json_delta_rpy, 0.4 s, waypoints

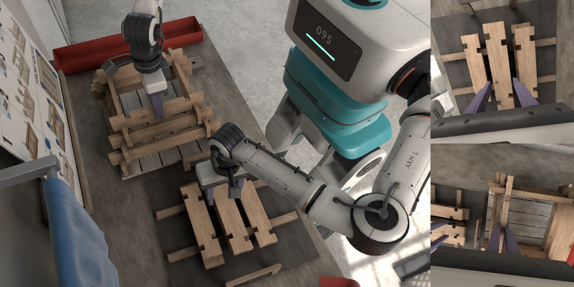R 503 -160 987, 0 0 -100, -14 -99 0, 11. L 448 94 871, 1 0 -100, 98 -19 1, 62. Base. Camera 658 411 1709, -27 -47 -84, -87 49 1

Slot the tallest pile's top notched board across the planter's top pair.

{"right": {"position": {"x": 0.0, "y": 0.0, "z": -3.0}, "rotation": {"roll": -0.1, "pitch": -0.1, "yaw": 0.0}, "grip": 0.27}, "left": {"position": {"x": 0.1, "y": 0.0, "z": -0.2}, "grip": 0.31}, "base": {"forward": -0.2, "left": 0.0, "turn_left": 0.0}}
